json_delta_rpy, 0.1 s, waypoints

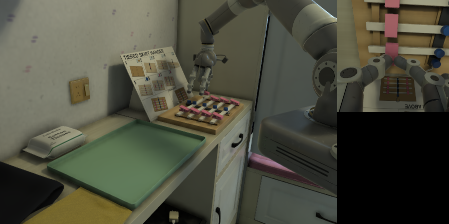R 743 -146 98, -1 0 -100, -47 88 1, 1, tips 0 -13 176, 30 104 172, 0 12 178, -30 103 172. Base. Camera -228 649 418, 80 -49 -34, -51 -86 2

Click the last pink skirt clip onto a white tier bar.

{"arm": {"position": {"x": 1.0, "y": -1.0, "z": -7.6}, "rotation": {"roll": -0.4, "pitch": -0.1, "yaw": -0.6}, "grip": 0.00, "thumb": {"thumb_x": 0.0, "thumb_y": 5.0, "thumb_z": -1.9}, "index": {"index_x": 0.0, "index_y": -3.5, "index_z": 2.0}, "middle": {"middle_x": 0.0, "middle_y": -6.5, "middle_z": -2.5}, "ring": {"ring_x": 0.0, "ring_y": -2.9, "ring_z": 1.5}}}
